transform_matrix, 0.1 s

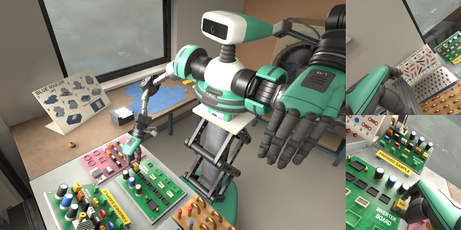R 469 -137 49, 0 16 -99, 100 3 1, 8, tips 15 31 125, 16 64 126, 6 44 69, -10 41 61, -21 40 55. L 439 388 539, 0 0 -100, -100 0 0, 96, tips 15 12 123, 21 -106 124, 4 -106 125, -13 -107 122, -28 -104 102. Base. Camera 775 449 783, -56 -60 -57, -73 69 0
right matrix: -0.032 0.999 0.002 0.469 0.986 0.031 0.162 -0.137 0.162 0.007 -0.987 0.049; gripper: 0.008; thumb: 0.015 0.031 0.125; index: 0.016 0.064 0.126; middle: 0.006 0.044 0.069; ring: -0.010 0.041 0.061; little: -0.021 0.040 0.055
left matrix: 0.001 -1.000 0.000 0.439 -1.000 -0.001 -0.001 0.388 0.001 0.000 -1.000 0.539; gripper: 0.096; thumb: 0.015 0.012 0.123; index: 0.021 -0.106 0.124; middle: 0.004 -0.106 0.125; ring: -0.013 -0.107 0.122; little: -0.028 -0.104 0.102
base: 0.000 0.000 0.000

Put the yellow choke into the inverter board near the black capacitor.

right matrix: -0.021 1.000 -0.010 0.470 0.997 0.022 0.071 -0.136 0.072 -0.009 -0.997 0.046; gripper: 0.000; thumb: 0.016 0.038 0.124; index: 0.016 0.058 0.125
